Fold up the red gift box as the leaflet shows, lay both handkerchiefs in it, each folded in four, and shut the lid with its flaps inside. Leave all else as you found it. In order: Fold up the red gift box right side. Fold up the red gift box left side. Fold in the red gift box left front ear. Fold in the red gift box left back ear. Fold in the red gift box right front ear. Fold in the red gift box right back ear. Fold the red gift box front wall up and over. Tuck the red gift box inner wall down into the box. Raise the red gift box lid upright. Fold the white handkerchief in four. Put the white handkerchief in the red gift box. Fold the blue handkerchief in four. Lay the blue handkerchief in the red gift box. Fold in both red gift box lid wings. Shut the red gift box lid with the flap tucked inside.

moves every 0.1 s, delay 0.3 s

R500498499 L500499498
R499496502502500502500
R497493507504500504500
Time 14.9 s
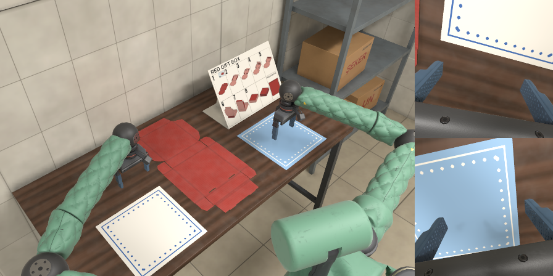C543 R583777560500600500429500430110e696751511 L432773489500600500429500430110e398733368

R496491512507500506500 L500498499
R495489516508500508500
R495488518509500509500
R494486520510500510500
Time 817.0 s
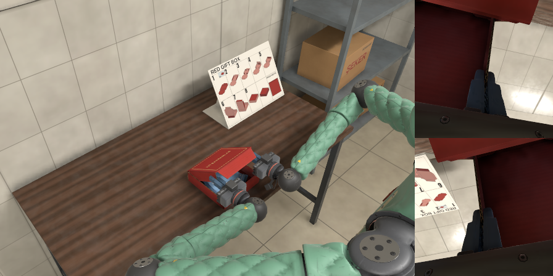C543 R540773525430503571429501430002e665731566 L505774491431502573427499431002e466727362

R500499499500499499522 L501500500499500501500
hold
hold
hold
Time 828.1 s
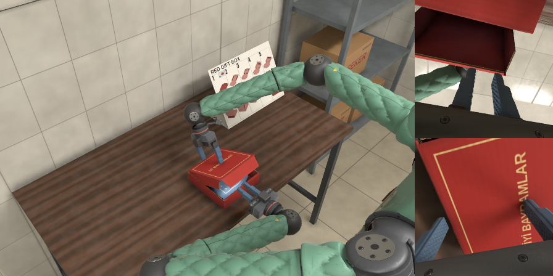C543 R506787525533588466561452437108e607693553 L533775481431500572428500431024e472741372

R502503499 L510498509e509515504
L507499506
hold
hold
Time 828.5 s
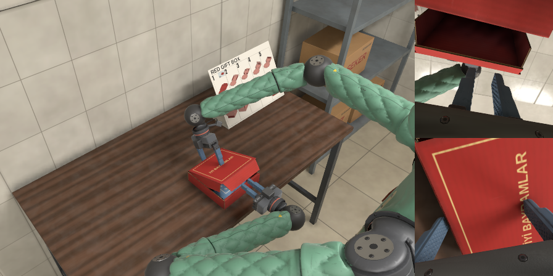C543 R507788524533588466561453437108e608694553 L537775485431500572428500431024e475746376

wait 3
L501499499
hold
hold
L501498499
hold
hold
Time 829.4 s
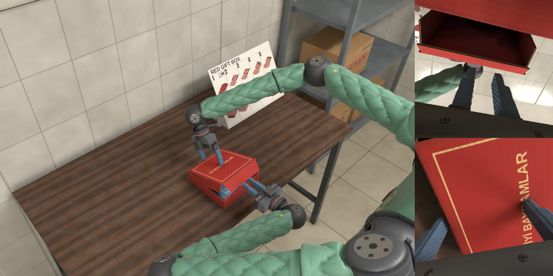C543 R507789524533588466561453437108e608694553 L538775486431500572428500431024e476748376

L499499502
L497499504
L496499505
L495499506
R502499499 L495499506
L496500505
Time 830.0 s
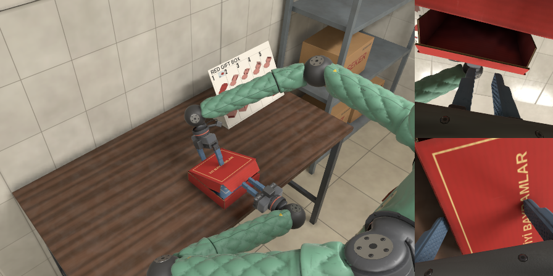C543 R507789524533588466561453437108e608694553 L537775487431500572428500431024e476748376

L498501504
L499502503e499498502
R502500499501500501500 L499503502e500498502
L499504502e500500500
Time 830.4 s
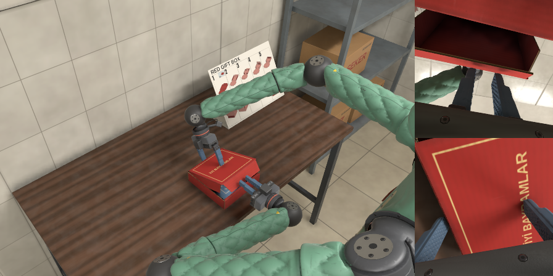C543 R507789524533588466561453437107e608694553 L535775489431500572428500431024e476748376

R502500500501500501500 L499505501e502502500
R501500500501500501500 L499506502e501502500
R501499499502500502500 L499506502e501502500
R501499499 L499506503e501502500
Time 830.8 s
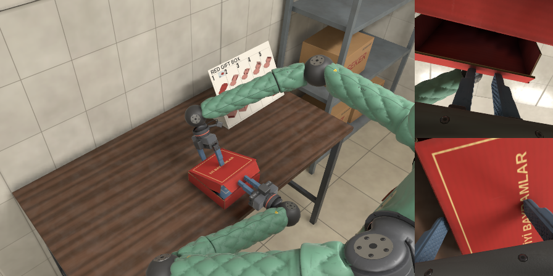C543 R507789524532588466561453436107e608694553 L534777491431500572428500431024e476747376

R502500499502500502500 L498506503e501502500
R502500500502500502500 L498506503e501502500
R502500499502500502500 L498506503e501502501
R502500499502500502500 L498505503e501501501
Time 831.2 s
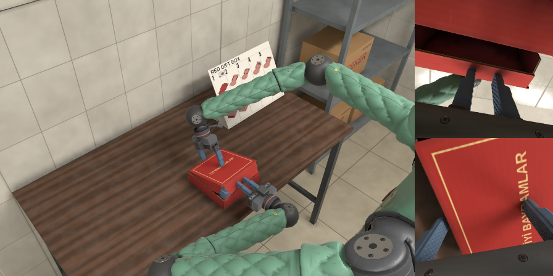C543 R507789524531590468562456435107e609694553 L533779491431500572428500431024e476748376

L499504502e501501501
R502500499501500501500 L499503502
R501500499501500501500
R501499500501500501500 L500500501
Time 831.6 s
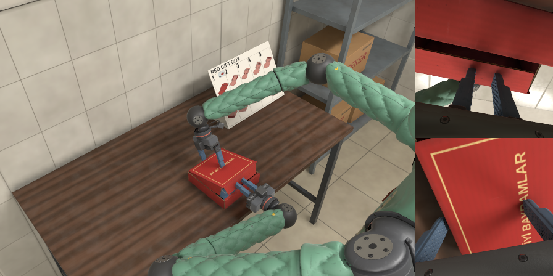C543 R507790524528591470563459434107e610693554 L532782493431500572428500431024e477749376

hold
hold
L500500501
R501500499
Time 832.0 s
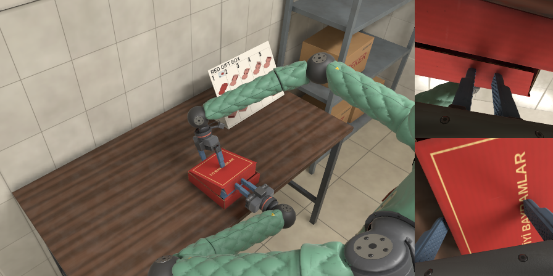C543 R507790524528592471564460434107e610692554 L531783493431500572428500431024e477750376

R502500499501500501500 L500501501
L500501501
R502500499502500502500 L500502501
R502500499502500502500 L500503500
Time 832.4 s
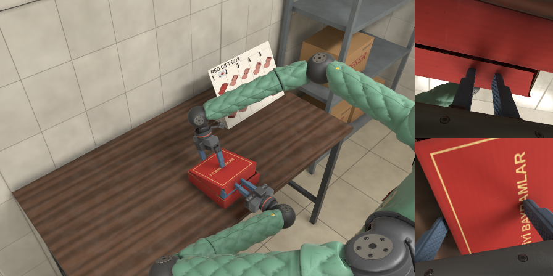C543 R507790524527592472564461434108e610692554 L531784493431500572428500431024e477750376

R502500498502500502500 L500503500
R502501498502500502500 L500503500
L501503500
R501501499502500502500 L501503500
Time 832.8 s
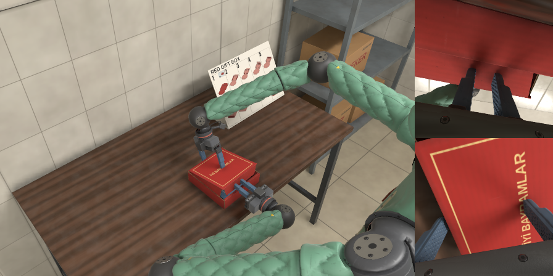C543 R507790524525593473564463433107e611692555 L531785494431500572428500431024e477750376

L501503500
R502500498502500502500 L501502500
L501502500e500499503
L501501500
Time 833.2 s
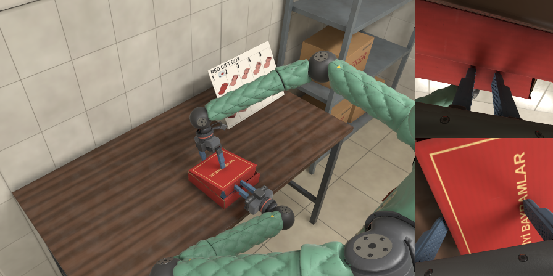C543 R507791524523594475565466432108e612691555 L531787494431500572428500431024e478751376

R501500499
L501499500
hold
hold
